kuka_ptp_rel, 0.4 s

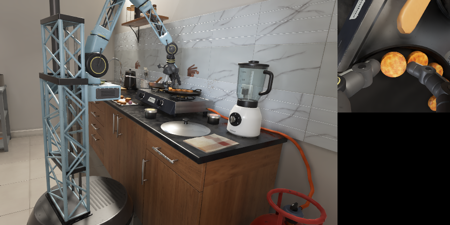R joints -3 17 -18 124 32 35 -57, 611 -64 993, 20 17 -96, 93 27 24, 41, tips 0 -34 175, 30 110 169, 0 31 177, -30 106 171. Torso joints 481. Base. Camera -464 -1168 1157, 68 69 -23, 72 -69 7

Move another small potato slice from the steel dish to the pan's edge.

PTP_REL {A1 -0.17, A2 0.05, A3 -0.13, A4 -0.04, A5 -0.12, A6 0.01, A7 0.69}
GRIP(53.3)
SET_thumb({thumb_x 0.0, thumb_y -6.4, thumb_z 0.2})
SET_index({index_x 0.0, index_y 3.8, index_z -3.0})
SET_middle({middle_x 0.0, middle_y 6.9, middle_z 0.1})
SET_ring({ring_x 0.0, ring_y 4.1, ring_z -3.6})
